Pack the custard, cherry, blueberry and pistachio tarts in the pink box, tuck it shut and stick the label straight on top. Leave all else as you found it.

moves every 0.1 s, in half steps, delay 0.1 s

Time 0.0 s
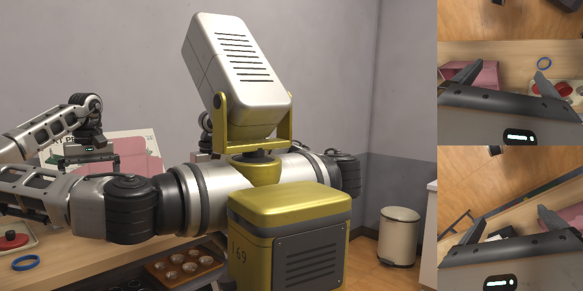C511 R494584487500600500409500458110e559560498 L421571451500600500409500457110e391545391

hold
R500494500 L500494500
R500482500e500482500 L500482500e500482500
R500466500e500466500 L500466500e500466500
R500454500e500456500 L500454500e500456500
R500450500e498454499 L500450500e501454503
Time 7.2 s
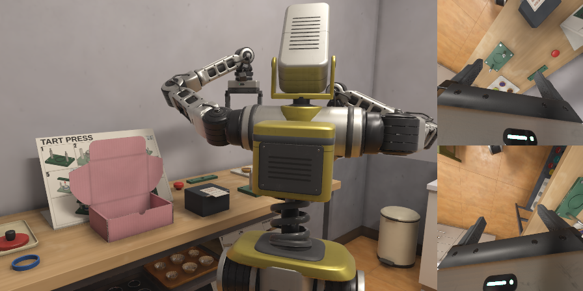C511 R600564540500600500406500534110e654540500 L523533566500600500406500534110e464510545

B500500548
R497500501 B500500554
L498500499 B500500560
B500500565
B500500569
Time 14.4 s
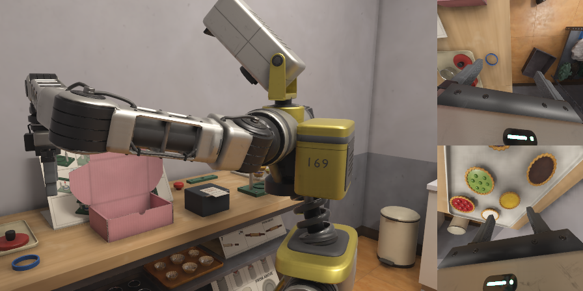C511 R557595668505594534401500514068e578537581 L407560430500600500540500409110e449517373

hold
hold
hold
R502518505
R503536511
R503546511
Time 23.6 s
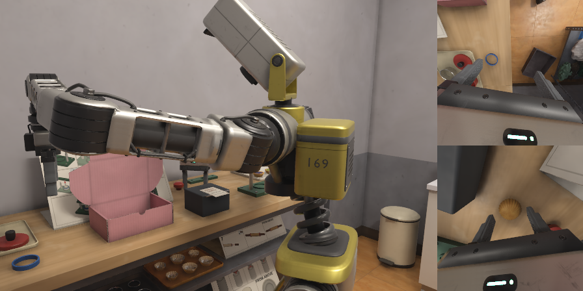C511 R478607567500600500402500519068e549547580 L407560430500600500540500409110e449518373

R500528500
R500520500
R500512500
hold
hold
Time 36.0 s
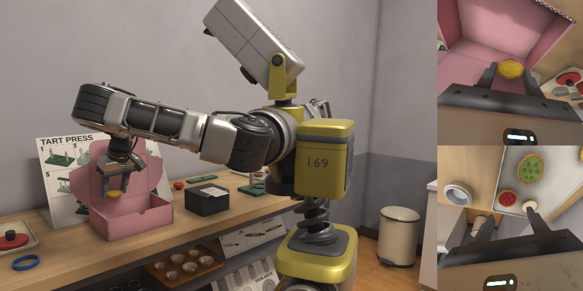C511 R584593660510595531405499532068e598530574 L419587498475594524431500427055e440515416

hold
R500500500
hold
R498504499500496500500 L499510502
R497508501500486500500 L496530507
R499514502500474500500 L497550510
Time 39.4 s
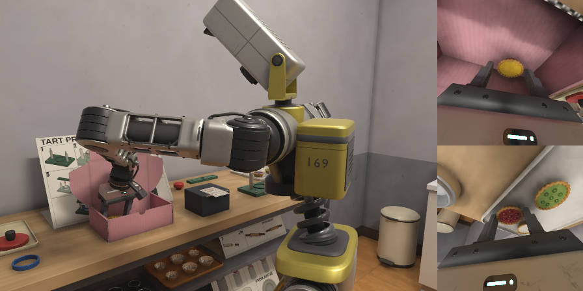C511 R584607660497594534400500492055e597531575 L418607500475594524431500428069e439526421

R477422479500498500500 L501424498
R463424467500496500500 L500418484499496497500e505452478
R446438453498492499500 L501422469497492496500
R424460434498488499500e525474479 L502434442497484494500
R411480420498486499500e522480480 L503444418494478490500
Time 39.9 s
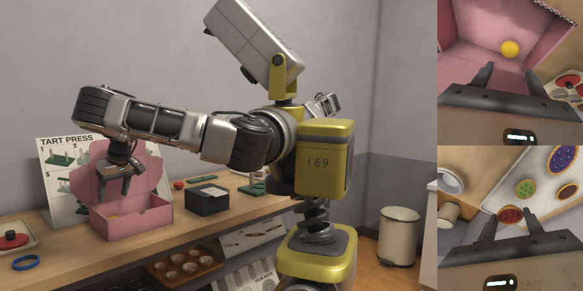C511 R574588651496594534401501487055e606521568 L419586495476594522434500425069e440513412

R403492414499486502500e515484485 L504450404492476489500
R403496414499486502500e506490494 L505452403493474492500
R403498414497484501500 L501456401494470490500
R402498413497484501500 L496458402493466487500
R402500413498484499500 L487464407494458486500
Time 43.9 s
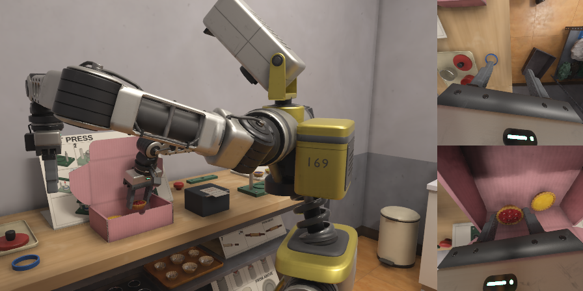C511 R434603512474594523434500425055e503552547 L407561430500600500540500408069e451509374

R500528500
R500514500
hold
hold
R500500500
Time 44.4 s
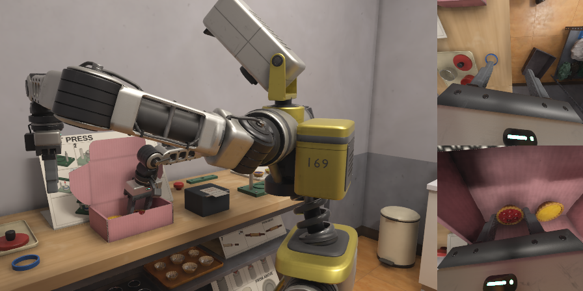C511 R434609512474594522434500425055e503555546 L407560430500600500540500408069e451509374

R500500500500500500513
hold
hold
hold
R500496500
R500478500
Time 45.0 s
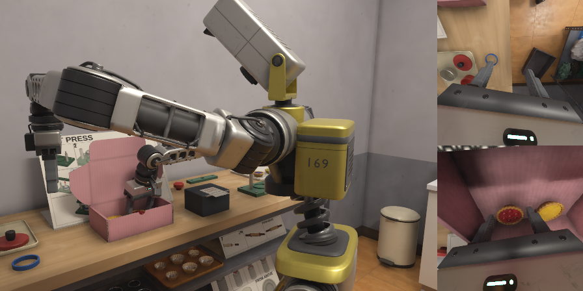C511 R434609512474594522434500425068e503555546 L407560430500600500540500408069e451509374

R500456500
R500434500
R504420502
R524424515
R548438528498502499500
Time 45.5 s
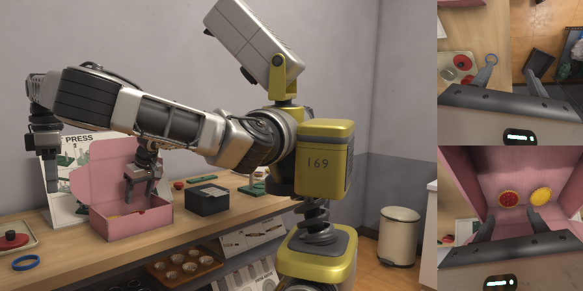C511 R436592513474594522434500425068e503547550 L407561430500600500540500408069e451509374

R576462548498506499500e550498563
R597482559501506498500
R608494565501506498500
R610496566499508497500
R608496570499508497500
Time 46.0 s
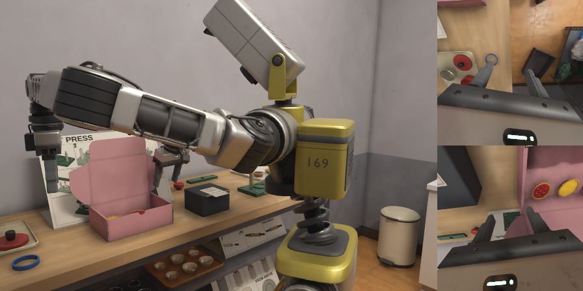C511 R458586527475594523431500428068e517547565 L407561430500600500540500408069e451509374

R603496574498508499500
R597498582498512499500
R590498590499516497500
R581500598499518497500
R576500604499518497500
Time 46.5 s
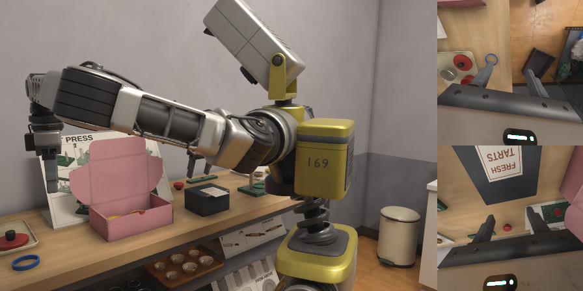C511 R486585551479594525422499437068e554543581 L407561430500600500540500408069e451509374

R571500609499520497500
R566500609499522497500
R566500609501522498500
R566500609500520500500
R567502607500522500500
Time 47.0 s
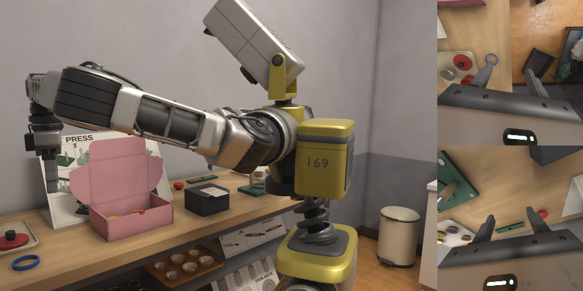C511 R505585580485595528412500453068e584536580 L407560430500600500540500408069e451509374

R567500607500522500500
R570500606501524498500
R574502603501526498500
R576504603503528499500
R578504599502528501500
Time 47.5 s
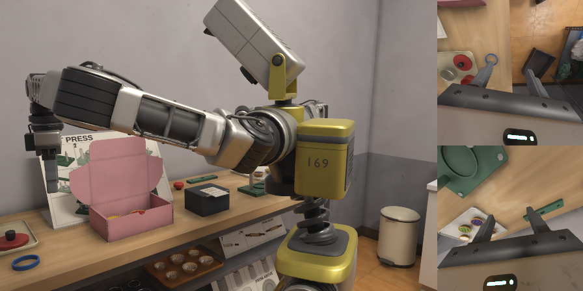C511 R522585606491595530404500472068e596531575 L407560430500600500540500408069e451509374

R581506598502530501500
R582510597503530499500
R576522591503530499500
R568534580503526499500
R548538558504518500500
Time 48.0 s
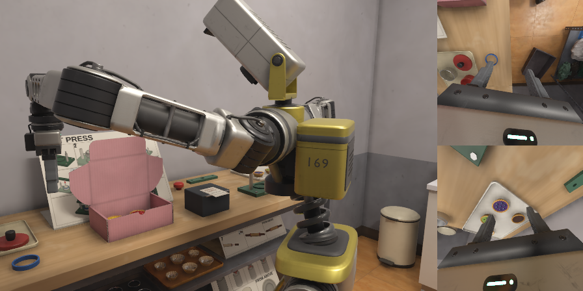C511 R545590634501594533400500501068e601528572 L407560430500600500540500408069e451509374

R529536534503510499500
R510522515
R501508503502502501500
R498502499
R500500500500500500500
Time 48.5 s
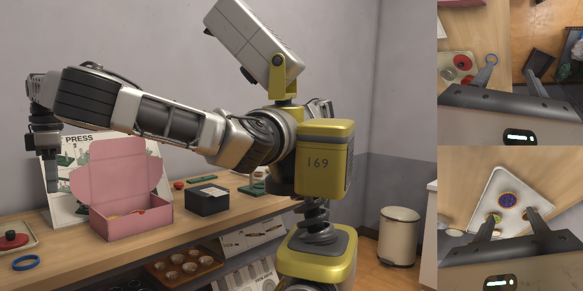C511 R549595638502594534400500506068e600529573 L407560430500600500540500408069e451509374

hold
hold
R499518502
R500538504
R501548503
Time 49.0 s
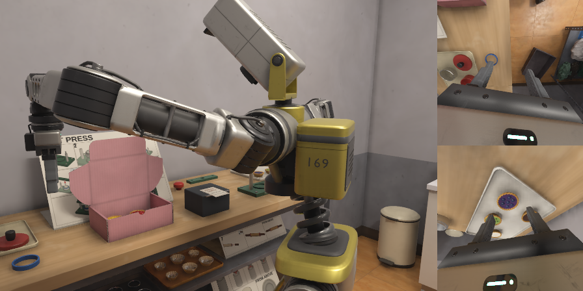C511 R549599639502594534400500506068e599530573 L407560430500600500540500408069e451509374

R503544504
R502540501
R500536500
R500522500
hold
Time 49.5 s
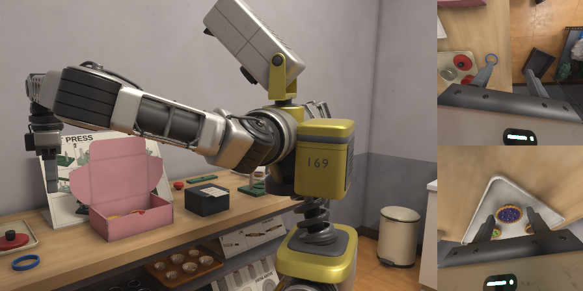C511 R549609639502594534400500506068e597532575 L407560431500600500540500408069e451509374

hold
hold
R500500500500500500497
hold
R500500500500500500497
hold
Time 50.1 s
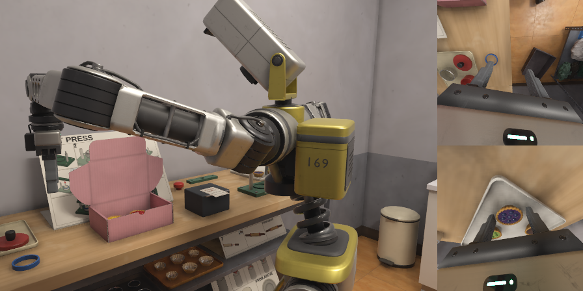C511 R549609639502594534400500506062e597532575 L407560430500600500540500408069e451509374

R500500500500500500497
hold
R500500500500500500497
hold
R500500500500500500497
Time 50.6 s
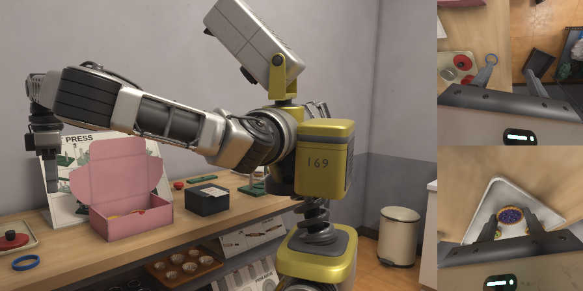C511 R549609639502594534400500506055e597532575 L407560430500600500540500408069e451509374

hold
R498488499
R497468496
R495444493
R491424488e518492492
R479420475500494500500e518496492
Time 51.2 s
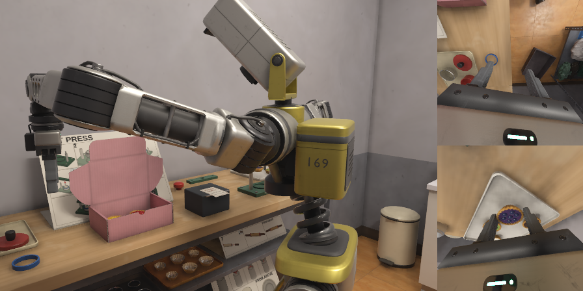C511 R548600638502594534400500506055e599530574 L407560430500600500540500408069e451509374

R464428458498488499500
R446448437498480499500
R431472417498474499500
R422486405497470501500
R417494401496468500500
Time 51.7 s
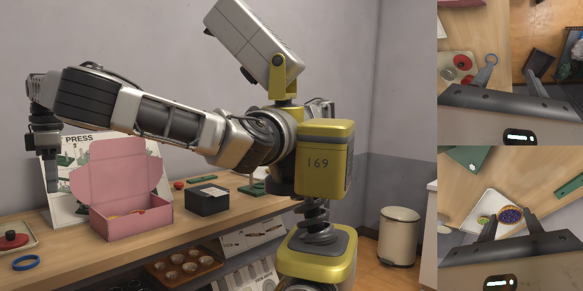C511 R535586622497594533401500489055e601529572 L407560430500600500540500408069e451509374

R418496399496468498500
R421498398498470499500
R424498396497472501500
R428500393497474501500
R430500394499478502500
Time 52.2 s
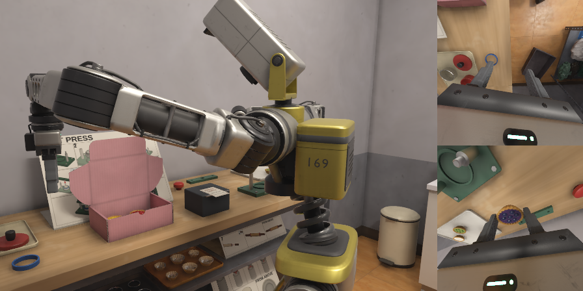C511 R514585594488595529407500462055e593533576 L407560430500600500540500408069e451509374

R431500392500478500500
R432500391500478500500e412524521
R432500391499480502500
R433498393501480503500
R434500391502478501500
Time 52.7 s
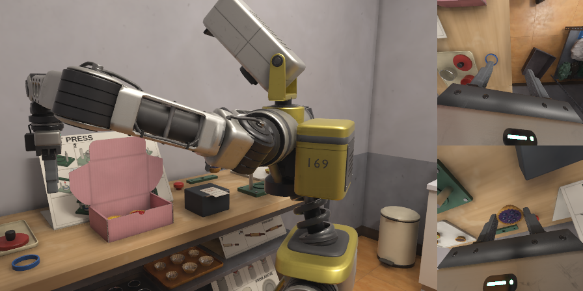C511 R495585565482595527417500445055e572540582 L407561430500600500540500408069e451509374

R431502392500480500500
R428502393500482500500
R425502398499484502500e375510462
R422502401499488502500e379488455
R418502403500492500500e382484445
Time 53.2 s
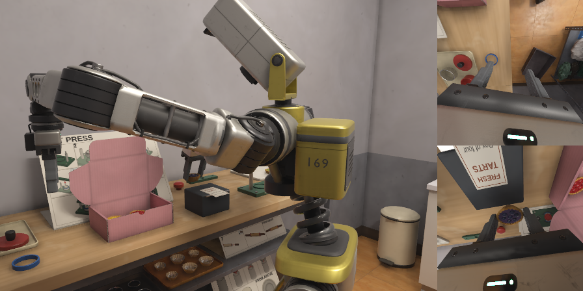C511 R473585534477594524428500431055e532545575 L407560431500600500540500408069e451509374

R414502406500494500500e390474438
R413502408499494502500
R412502410501494503500
R412504407499494502500
R412504407499494502500
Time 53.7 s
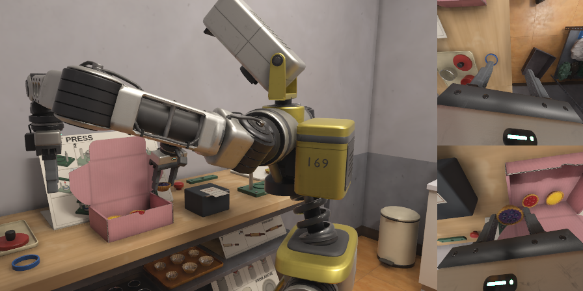C511 R450586509476594523431501427055e505541554 L407560430500600500540500408069e451509374

R414502411
R419502415499496502500
R430502428499494502500
R447502446
R467500469
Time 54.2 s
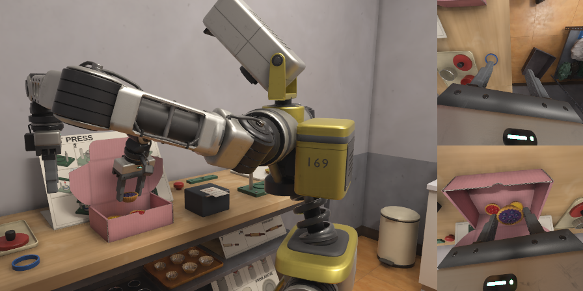C511 R432587489475594523434501425055e493539533 L407561430500600500540500408069e451509374

R485500490
R496500500
hold
hold
R497520505
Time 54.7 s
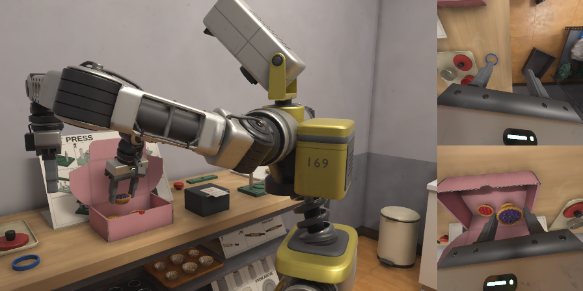C511 R429587487474594522434500425055e492538527 L407560430500600500540500408069e451509374

R495542509
R496562507
R498572504
R499568502
R500558500e506536494
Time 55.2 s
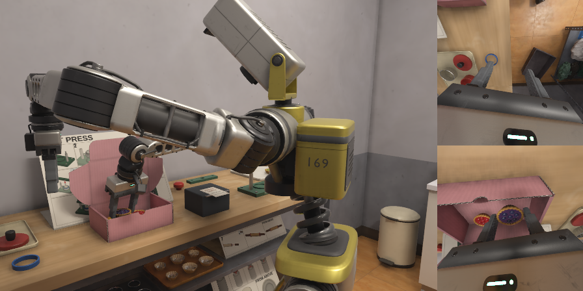C511 R428603488475594522434500425055e493546527 L407561430500600500540500408069e451509374

R500542500
R501528498
R500514500
hold
hold
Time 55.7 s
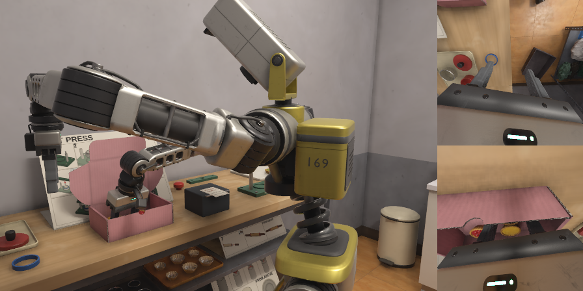C511 R428610488474594522434500425055e493550526 L407560430500600500540500408069e451509374

hold
R500500500502500501513
hold
hold
hold
R500488500
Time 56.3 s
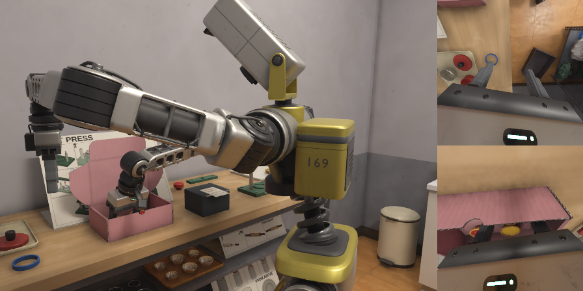C511 R428610488474594523434500425068e493550526 L407560430500600500540500408069e451509374

R500468500
R500444500
R500424500
R510420510
R531430530
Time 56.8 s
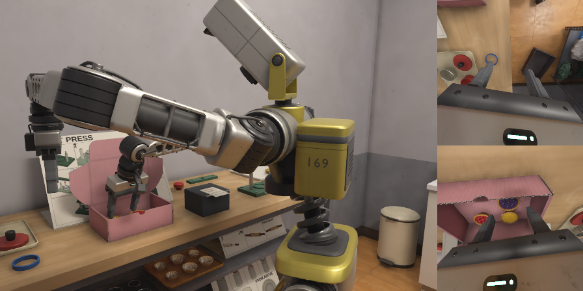C511 R428596488474594523434500425068e492544527 L407560430500600500540500408069e451509374

R554452556498504499500
R573476576e542500595
R585490587499506497500e558512604
R591496592499506497500e565506599
R591498592499506497500e576504595
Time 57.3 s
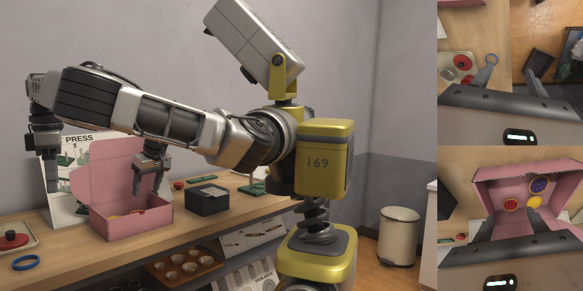C511 R448587508475594523432499427068e505541553 L407561430500600500540500408069e451509374

R591498592501506498500
R592498591501506498500
R592498591499506497500
R588496593499508497500
R584498597499512497500
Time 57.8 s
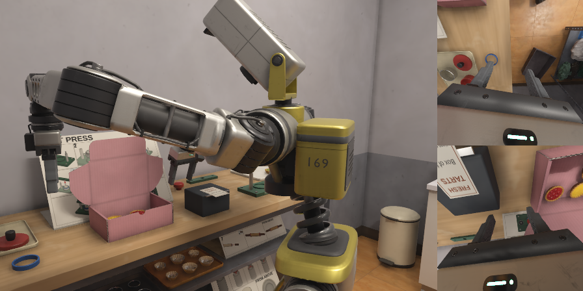C511 R470585530476594524428499430068e525541571 L407561430500600500540500408069e451509374

R580500600499514497500
R576500603499518497500
R572500607498520499500
R569500608498522499500
R568500609499524497500
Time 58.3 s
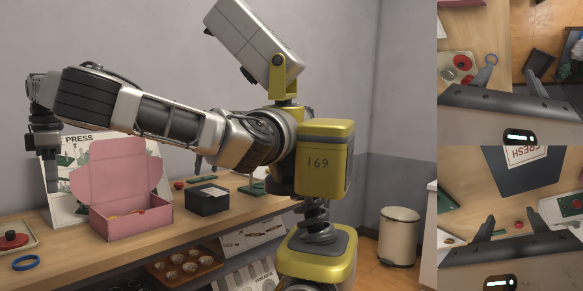C511 R492585561481595526417499444068e565538583 L407560430500600500540500408069e451509374

R568500609501526498500
R568500609501524498500
R566500609498524499500
R567500607498524499500
R572500607501524498500
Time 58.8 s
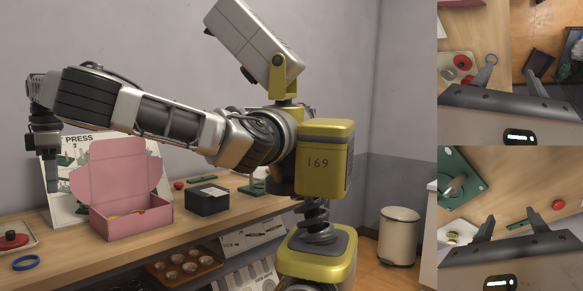C511 R511585590489595528407499464068e589534578 L407560430500600500540500408069e451509374

R576502604501526498500
R578502599503526499500
R582502597503524499500
R586502594502524501500
R588504593502524501500e531496485
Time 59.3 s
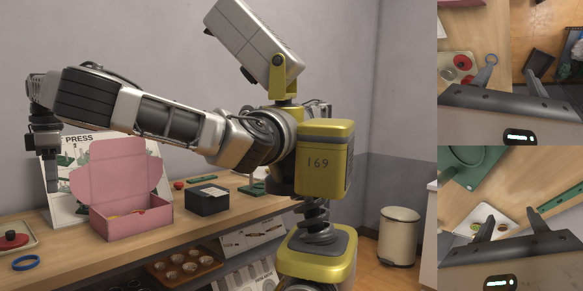C511 R530585615496595530401500484068e599531574 L407560430500600500540500408069e451509374

R588502593503524499500e520502488
R587504592503526499500
R587508592504526500500
R584516589504524500500
R580528584503522499500
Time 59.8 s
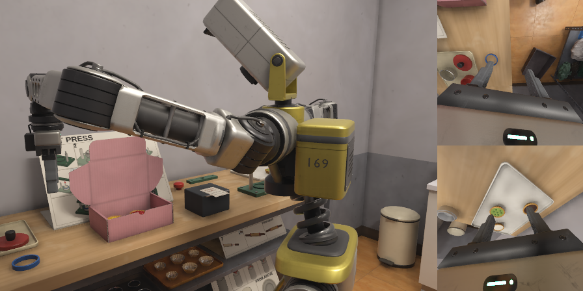C511 R554587640502594533400500508068e604530571 L407560430500600500540500408069e451509374

R563536568503516499500
R543538546503512499500
R522528526
hold
hold
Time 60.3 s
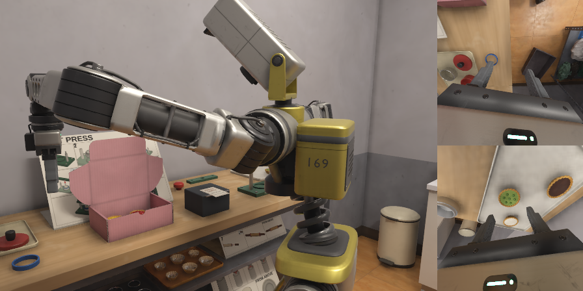C511 R567595653507594533402500519068e600531573 L407560430500600500540500408069e451509374

hold
R500502500
R498512499
R496530500
R496544500
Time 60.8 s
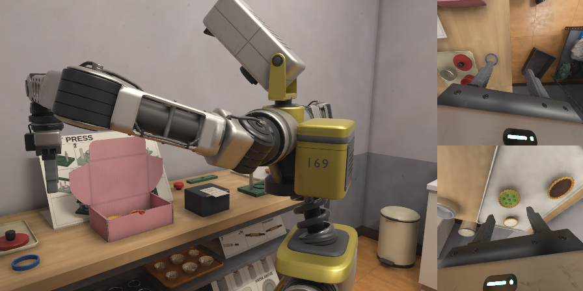C511 R566598653507594533402500519068e599532574 L407560430500600500540500408069e451509374

R496546500
R498544499
R498540499
R500530500
hold
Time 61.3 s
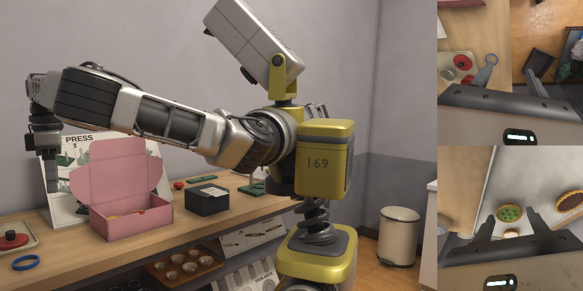C511 R566609653507594533402500519068e596533575 L407560431500600500540500408069e451509374

hold
hold
R500500500
R500500500500500500497
hold
R500500500500500500497
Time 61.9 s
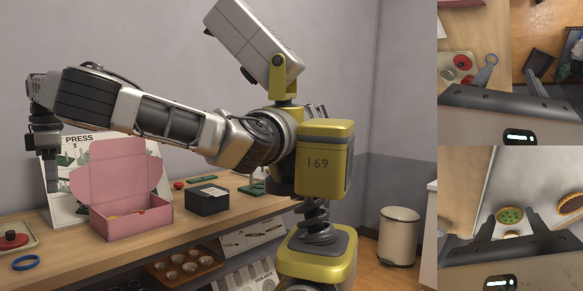C511 R566609653507594533402500519065e596534575 L407560430500600500540500408069e451509374

hold
R500500500500500500497
hold
R500500500500500500497
hold
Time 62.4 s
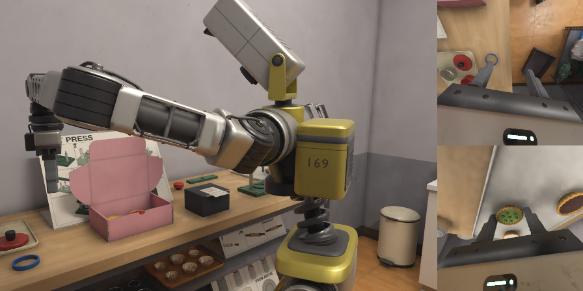C511 R566609653507594533402500519056e596534575 L407560430500600500540500408069e451509374

R500500500500500500497
hold
R500496500
R497478496
R494456494
R490434490
